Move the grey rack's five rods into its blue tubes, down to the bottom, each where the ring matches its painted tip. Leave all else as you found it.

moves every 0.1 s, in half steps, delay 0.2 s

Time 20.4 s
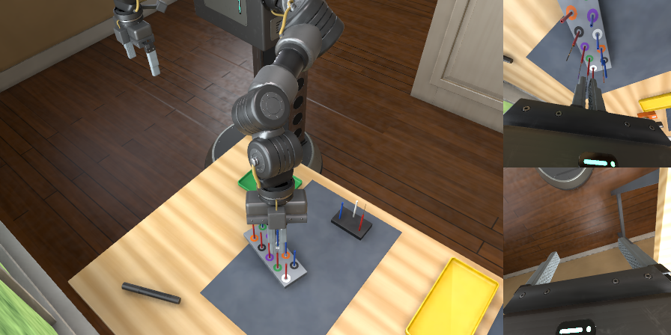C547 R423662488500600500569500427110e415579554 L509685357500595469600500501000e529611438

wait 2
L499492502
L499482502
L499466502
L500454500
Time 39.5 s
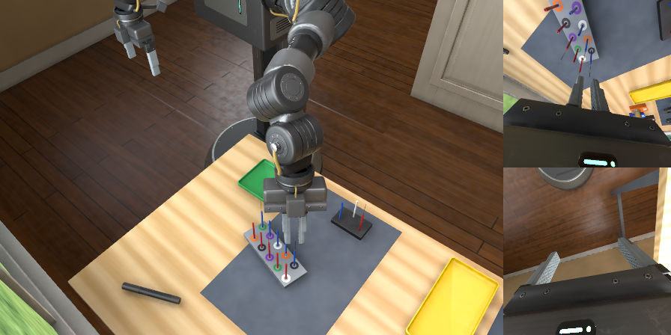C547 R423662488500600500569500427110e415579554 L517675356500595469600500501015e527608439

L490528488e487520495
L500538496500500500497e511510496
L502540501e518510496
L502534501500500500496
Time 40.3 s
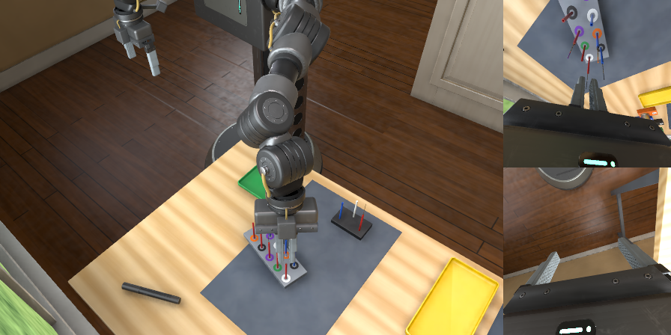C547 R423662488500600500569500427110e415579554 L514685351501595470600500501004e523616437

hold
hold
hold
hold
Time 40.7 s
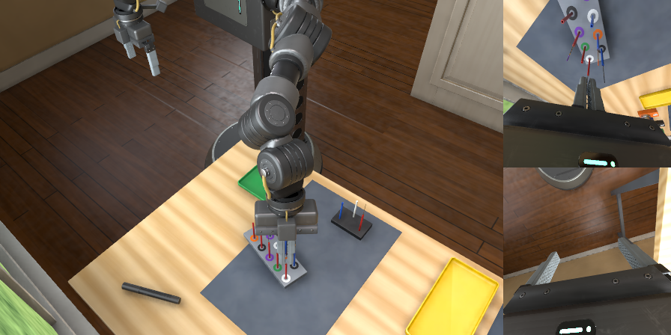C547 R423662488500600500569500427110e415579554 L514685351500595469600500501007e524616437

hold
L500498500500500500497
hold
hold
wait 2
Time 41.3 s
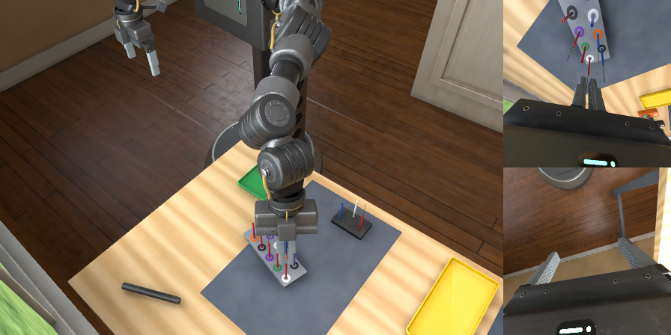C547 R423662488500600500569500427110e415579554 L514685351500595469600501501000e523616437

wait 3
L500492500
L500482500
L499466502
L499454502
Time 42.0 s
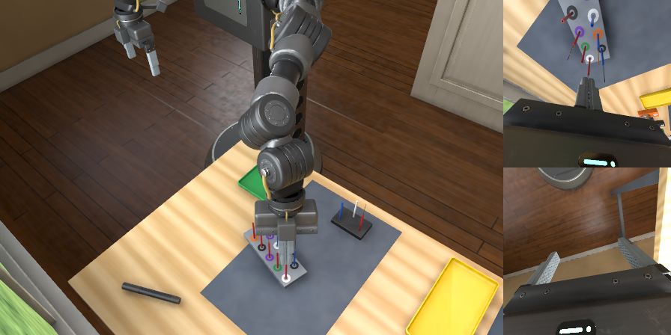C547 R423662488500600500569500427110e415579554 L514684351500595469600501501000e523615437

L499442502
L499440502
L500442500e487476509
L501450503
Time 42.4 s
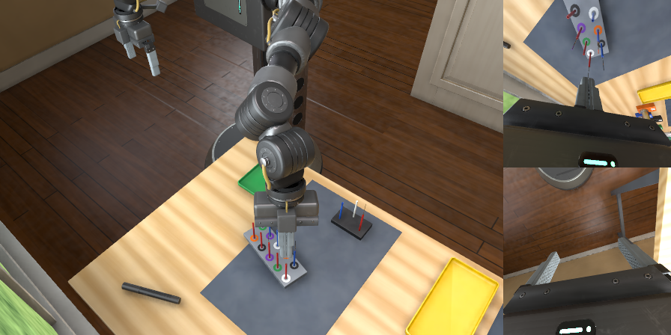C547 R423662488500600500569500427110e415579554 L513675351500595469600501501000e521612439

L504458509
L504470522
L495486545
L485494564
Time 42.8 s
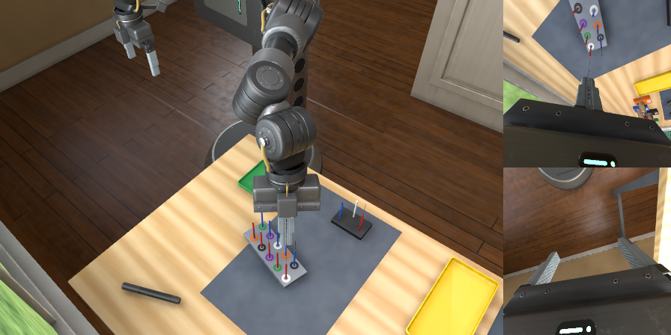C547 R423662488500600500569500427110e415579554 L514666352500595469600500501000e521606441

L477498576
L476498575
L485502560
L495504540501500498500
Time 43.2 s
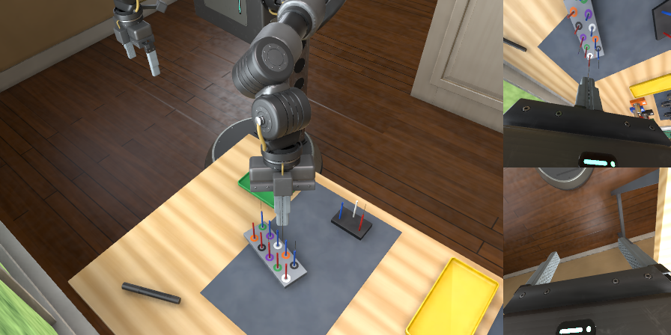C547 R423662488500600500569500427110e415579554 L511665364500595469600501501000e535595445

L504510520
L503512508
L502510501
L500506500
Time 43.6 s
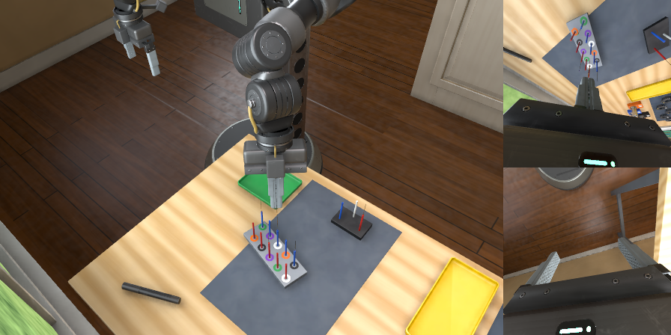C547 R423662488500600500569500427110e415579554 L510666371501595469600500501000e540593446

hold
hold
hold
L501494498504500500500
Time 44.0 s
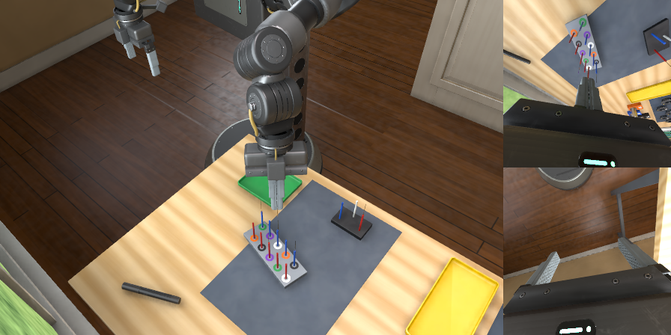C547 R423662488500600500569500427110e415579554 L510667371501595469600500501000e540594446

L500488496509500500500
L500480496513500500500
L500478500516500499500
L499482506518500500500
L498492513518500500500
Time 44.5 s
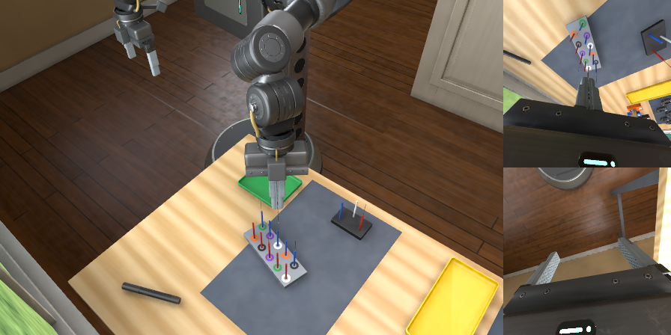C547 R423662488500600500569500427110e415579554 L510665370500597475600500501000e533594446

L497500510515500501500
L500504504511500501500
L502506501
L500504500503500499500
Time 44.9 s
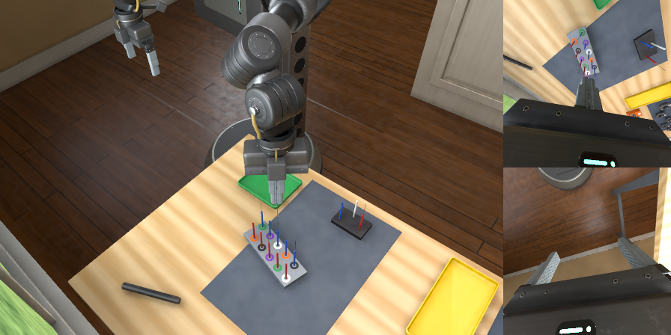C547 R423662488500600500569500427110e415579554 L510663372500599486600500501000e524596444

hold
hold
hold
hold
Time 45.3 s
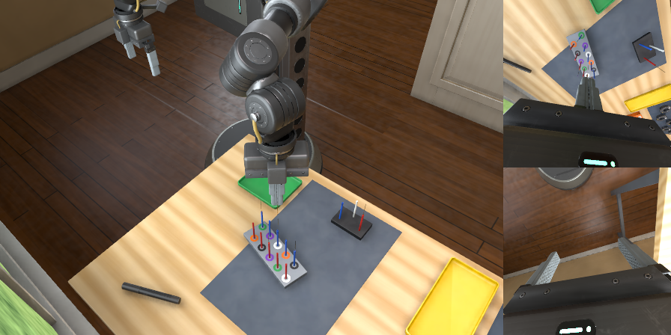C547 R423662488500600500569500427110e415579554 L510664372500599488600500501000e523597444

hold
L499502502
L499506502
L499510502
L499512502
L499512502
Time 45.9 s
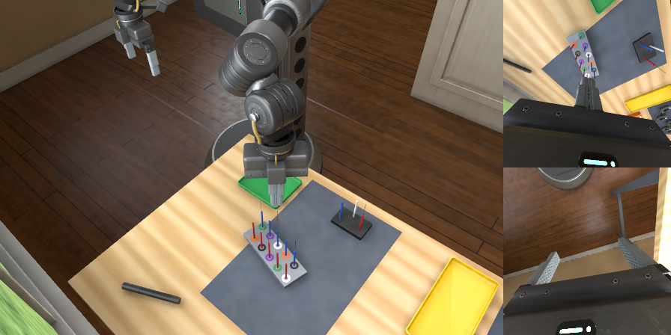C547 R423662488500600500569500427110e415579554 L510665372500599488600500501000e524597444

L499512502
L499512502
L498512504
L499510502
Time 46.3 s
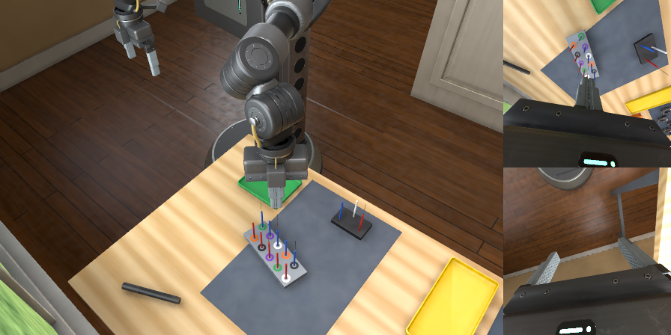C547 R423662488500600500569500427110e415579554 L510668372500599488600500501000e525598443

hold
L500502500
L500502500
L500504500
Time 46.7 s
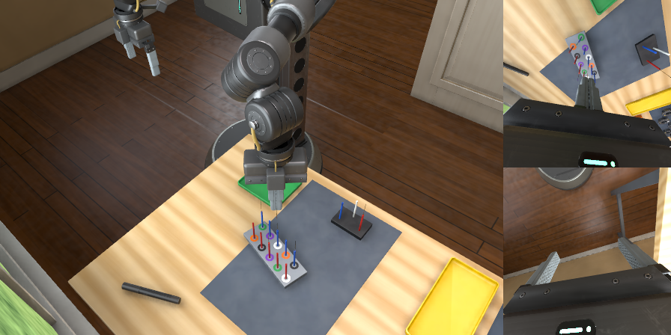C547 R423662488500600500569500427110e415579554 L509669372500599488600500501000e526599443

L501504498
hold
L501502498
L498502499
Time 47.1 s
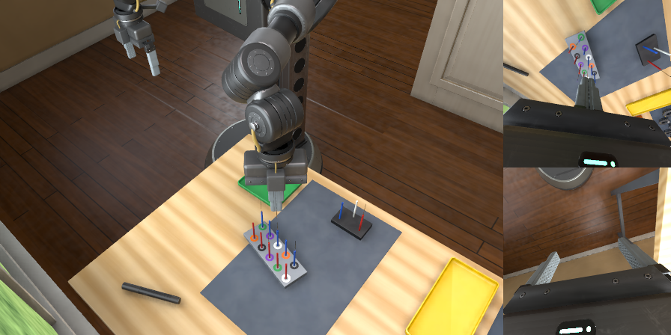C547 R423662488500600500569500427110e415579554 L510670372500599488600500501000e526599443

L500504500
L500504500
L499506502
L499508502
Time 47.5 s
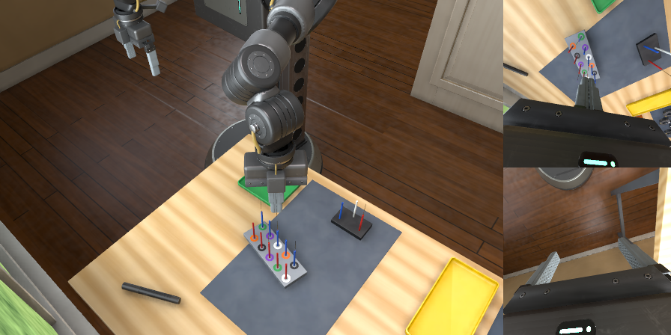C547 R423662488500600500569500427110e415579554 L510671372500599488600500501000e526600443

L499512502
L502510501
hold
hold
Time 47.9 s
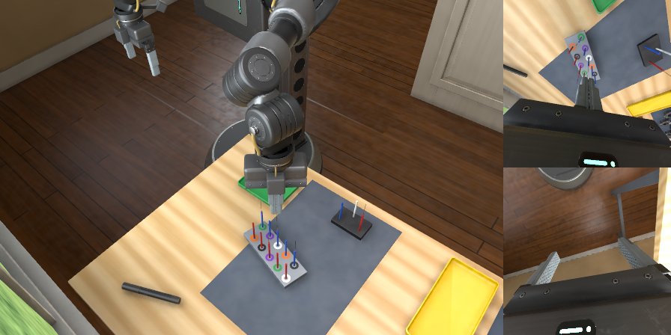C547 R423662488500600500569500427110e415579554 L509673372500599488600500501000e527600442

hold
hold
L499500502
hold
L500502500
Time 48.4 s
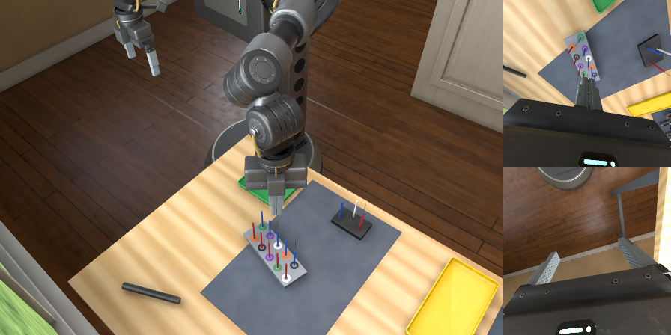C547 R423662488500600500569500427110e415579554 L510673372500599488600500501000e527600442

L500504500
L500508500
L500510500
L500512500
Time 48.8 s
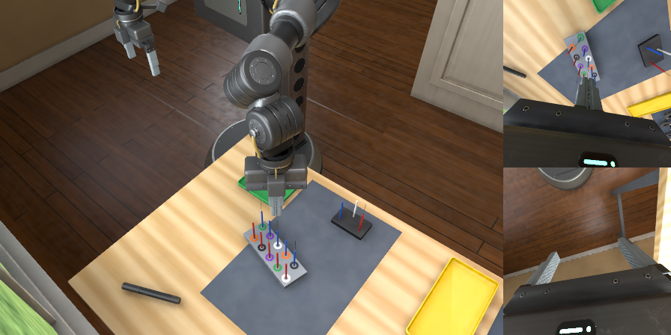C547 R423662488500600500569500427110e415579554 L510674372500599488600500501000e527601442

L499512502
L499512502
L499512502
L500512500
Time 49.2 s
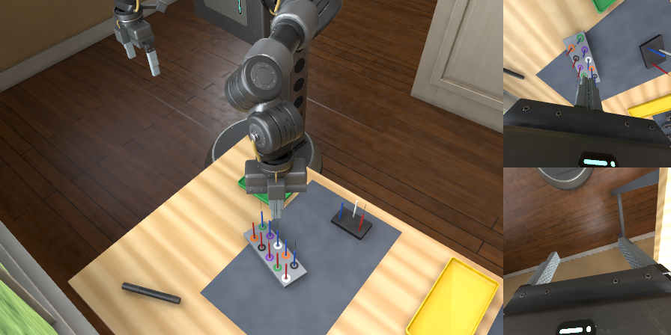C547 R423662488500600500569500427110e415579554 L510676372500599488600500501000e528602442

L500512500
L500512500
L500512500
L499512502
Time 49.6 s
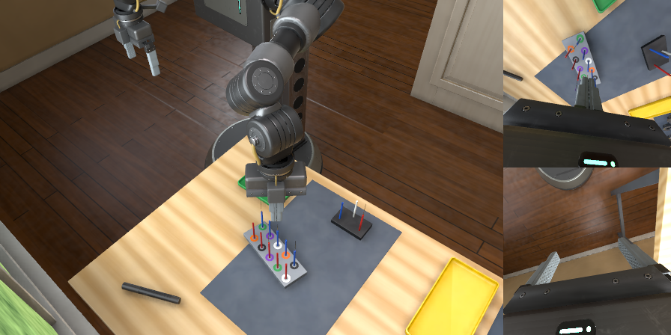C547 R423662488500600500569500427110e415579554 L509679372500599488600500501000e529603441

L499512502
L500512500
L500498500
hold
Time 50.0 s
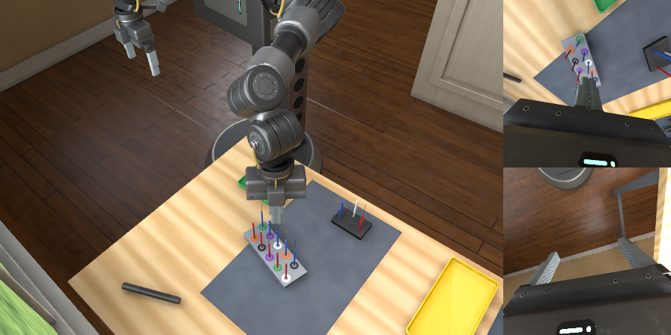C547 R423662488500600500569500427110e415579554 L509681372500599488600500501000e529604441

hold
hold
hold
hold
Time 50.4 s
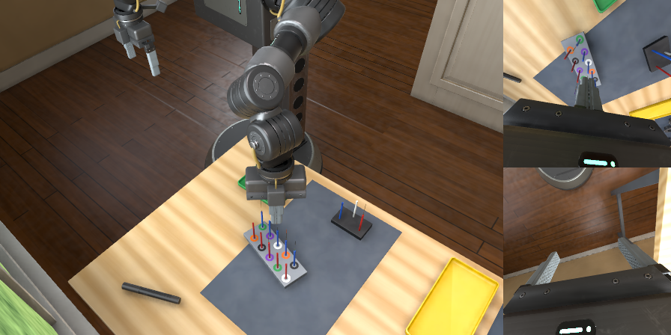C547 R423662488500600500569500427110e415579554 L509680372500599488600500501000e529603441

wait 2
L501500503
L501504503
L501510503
L499512502
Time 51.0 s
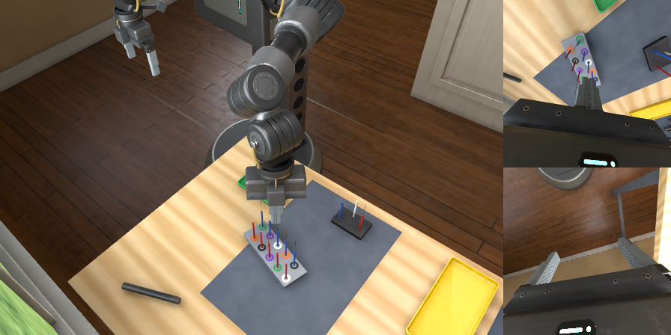C547 R423662488500600500569500427110e415579554 L510680372500599488600500501000e530603441

L499514502
L499512502
L499514502
L500494500
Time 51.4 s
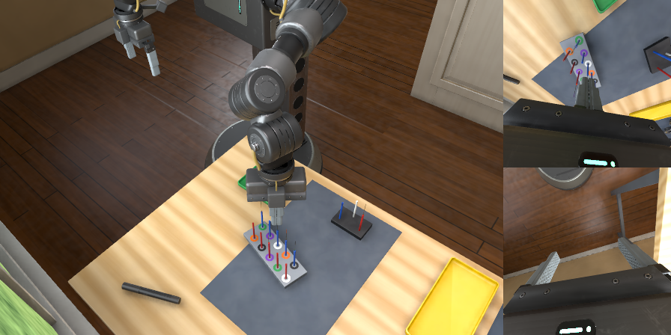C547 R423662488500600500569500427110e415579554 L510683372500599488600500501000e530604441

hold
hold
hold
hold
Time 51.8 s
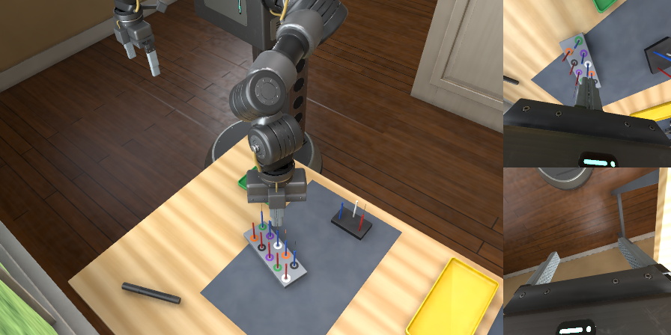C547 R423662488500600500569500427110e415579554 L510682372500599488600500501000e530604441

hold
L499500502
L498500504
L498502504
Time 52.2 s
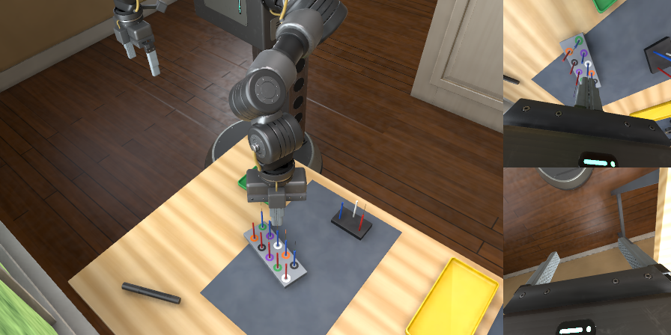C547 R423662488500600500569500427110e415579554 L510683372500599488600500501000e530604441

L500500500
L499500502
hold
L499498502
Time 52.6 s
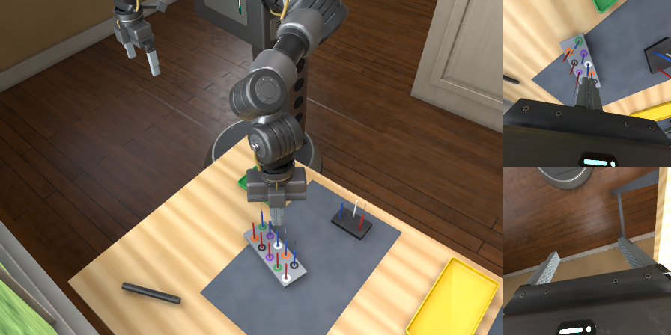C547 R423662488500600500569500427110e415579554 L510683372500599488600500501000e530604441

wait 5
L498502499
L498508499
L500512500
L499514502
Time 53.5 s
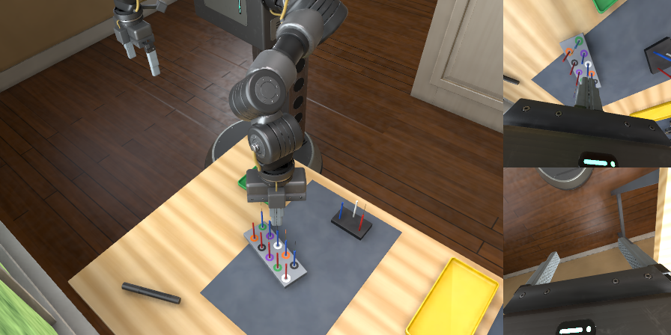C547 R423662488500600500569500427110e415579554 L510683372500599488600500501000e530605441

L500496500
hold
hold
hold
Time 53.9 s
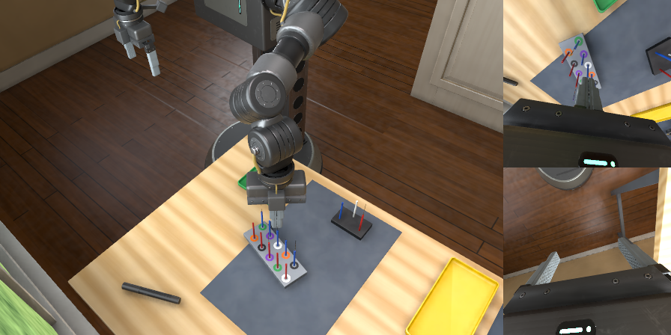C547 R423662488500600500569500427110e415579554 L510683372500599488600500501000e530605441

hold
hold
L499500502500500500515
hold
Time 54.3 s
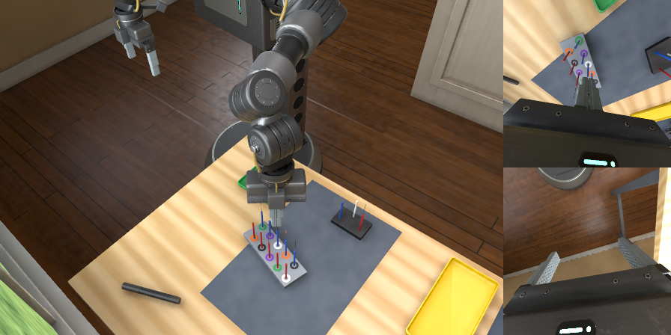C547 R423662488500600500569500427110e415579554 L510683372500599488600500501000e530605441

hold
hold
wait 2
L500484500
L500470500
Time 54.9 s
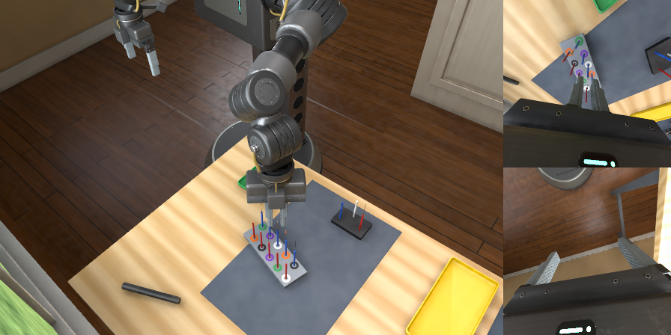C547 R423662488500600500569500427110e415579554 L509683372500599488600500501015e530605441

L496454498497500501500
L495452493494500499500
L487466473482500500500
L478486455473500500500
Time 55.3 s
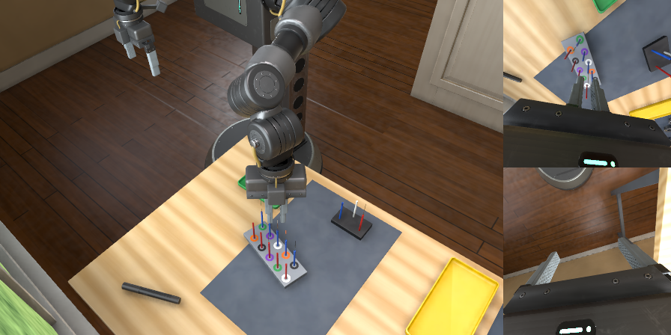C547 R423662488500600500569500427110e415579554 L509677372500599487600500501015e529601442

L478506455473500500500
L484518470480500499500
L492530485488500501500
L496538496495500502497
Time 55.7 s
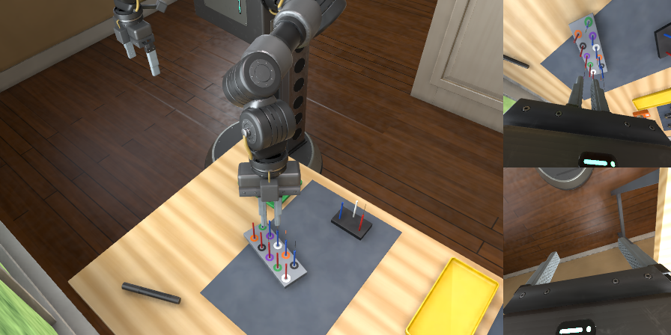C547 R423662488500600500569500427110e415579554 L506675364500596473600500501015e530602442

L498540499
L500538500
L500526500500500500497
L499514502
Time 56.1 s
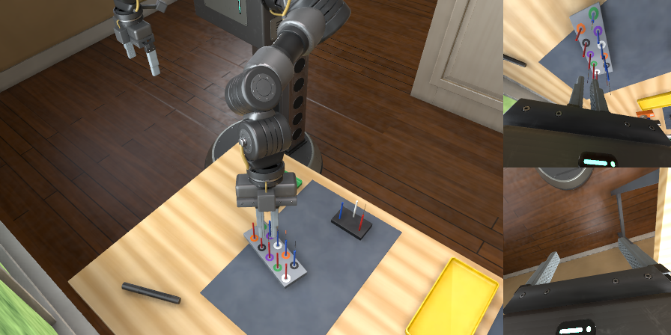C547 R423662488500600500569500427110e415579554 L505682363500595469600500501012e532605440

hold
L501502503
hold
L500500500
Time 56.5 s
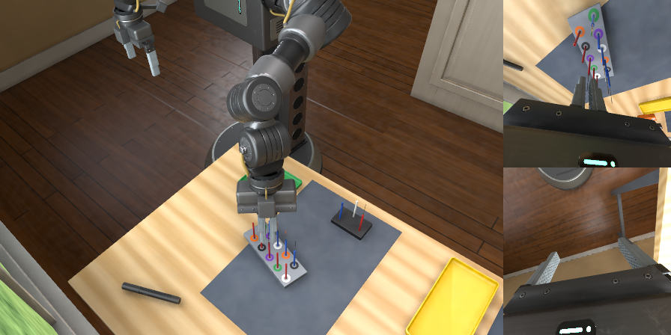C547 R423662488500600500569500427110e415579554 L505685363500595469600500501008e533606440

hold
L500498500500500500497
hold
hold
L500500500
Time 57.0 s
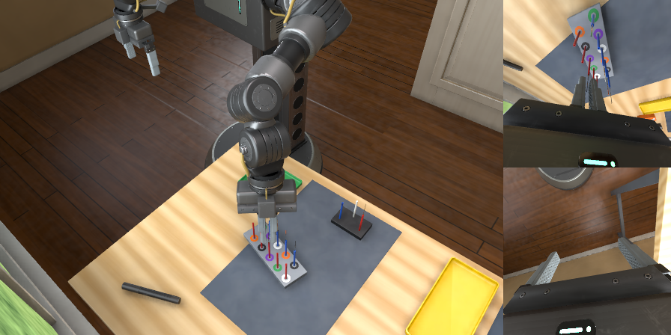C547 R423662488500600500569500427110e415579554 L505685363500595469600500501007e533606440

hold
hold
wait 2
L500492500
L500482500
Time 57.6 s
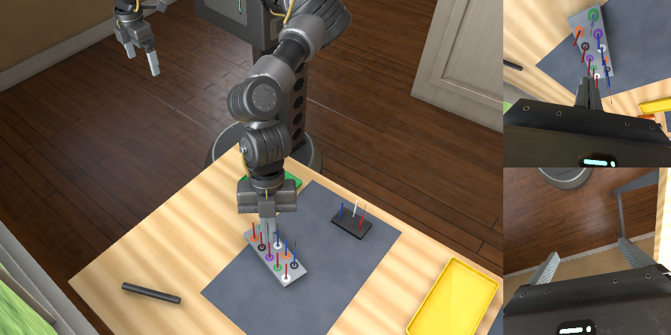C547 R423662488500600500569500427110e415579554 L505685363500595469600500501001e532606440

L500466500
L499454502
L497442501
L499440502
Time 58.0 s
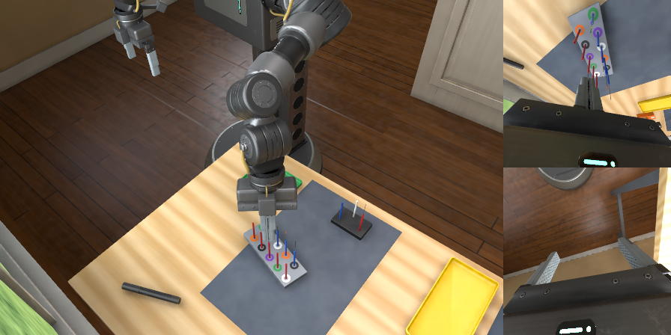C547 R423662488500600500569500427110e415579554 L505681363500595469600500501001e532603441

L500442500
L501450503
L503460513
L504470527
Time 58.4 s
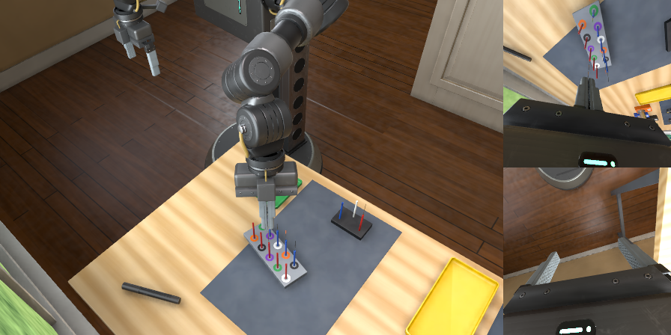C547 R423662488500600500569500427110e415579554 L505670363500595469600500501001e530599443

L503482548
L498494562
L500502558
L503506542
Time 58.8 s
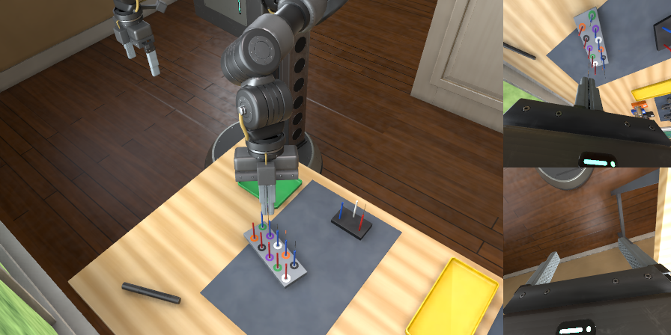C547 R423662488500600500569500427110e415579554 L505665369500595469600500501001e537593446

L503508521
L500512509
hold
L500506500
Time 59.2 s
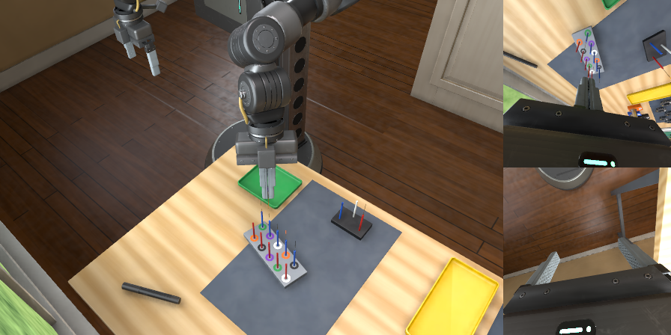C547 R423662488500600500569500427110e415579554 L506666377500595469600500501001e543593447

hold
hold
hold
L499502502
